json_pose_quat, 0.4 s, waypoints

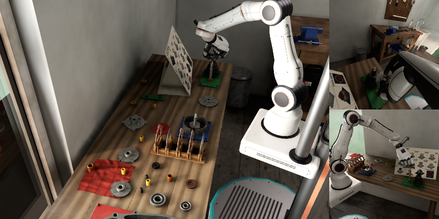R 560 -353 182, 30 -23 -93, -58 -81 2, 14, tips 25 42 155, 25 90 157, 9 64 88, -14 61 79, -31 60 72. Base. Camera -31 1226 1008, 40 -70 -59, -86 -51 1
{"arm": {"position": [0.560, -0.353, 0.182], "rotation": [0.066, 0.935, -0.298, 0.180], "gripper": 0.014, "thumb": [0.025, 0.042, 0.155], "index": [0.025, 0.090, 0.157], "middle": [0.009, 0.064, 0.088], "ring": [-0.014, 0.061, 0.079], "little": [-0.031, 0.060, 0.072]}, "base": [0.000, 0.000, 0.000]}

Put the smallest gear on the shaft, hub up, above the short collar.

{"arm": {"position": [0.559, -0.354, 0.180], "rotation": [0.045, 0.937, -0.293, 0.187], "gripper": 0.000, "thumb": [0.027, 0.062, 0.146], "index": [0.028, 0.071, 0.148], "middle": [0.009, 0.065, 0.088], "ring": [-0.014, 0.062, 0.079], "little": [-0.031, 0.059, 0.072]}}
